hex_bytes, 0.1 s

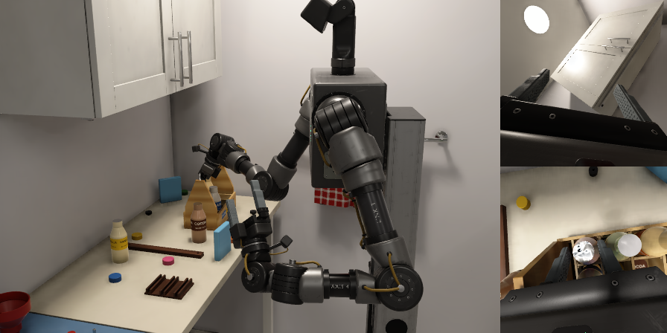R -214 679 2051, -49 87 7, 14 0 99, 47. L -25 445 1285, -21 -77 61, -51 62 60, 110. Base. Camera 824, 0 28 96, 100 1 0

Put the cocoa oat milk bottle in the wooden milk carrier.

8427FE788800800800937800800800800800800000800800800
